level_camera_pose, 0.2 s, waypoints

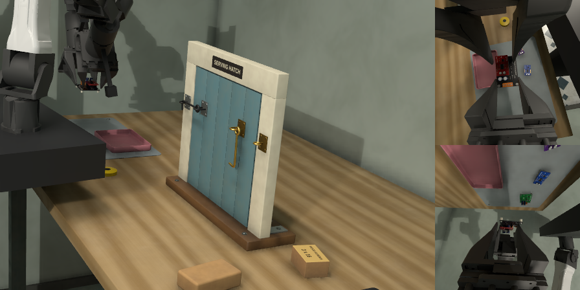R -264 337 1533, -28 66 70, -93 -1 -37, 40. L -289 339 1578, 20 84 -51, -93 -1 -38, 44. Camera 483, 3 29 96, 100 -9 0
R434584633472566570407499463040 L428585645520584449407499462044

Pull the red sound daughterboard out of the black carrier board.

R434584633472566570407499463019 L428585645520584449407500463039
